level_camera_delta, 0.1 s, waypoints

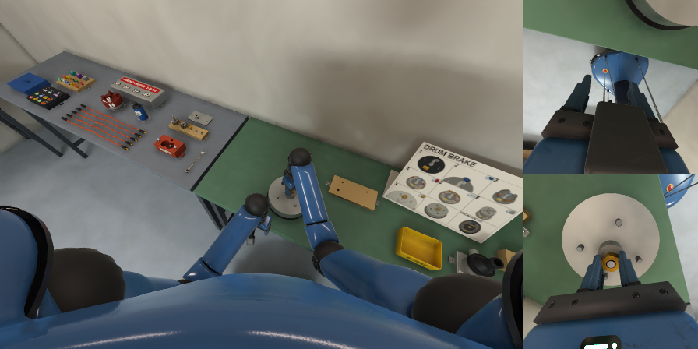R 129 758 401, 0 100 -1, -75 0 -67, 29. L -15 792 246, 0 100 0, 91 0 -42, 68. Base. Camera 1747, 0 85 53, 100 0 0

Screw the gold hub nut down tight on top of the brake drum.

R499501504501606500471 L500500501500500500500 B500499500
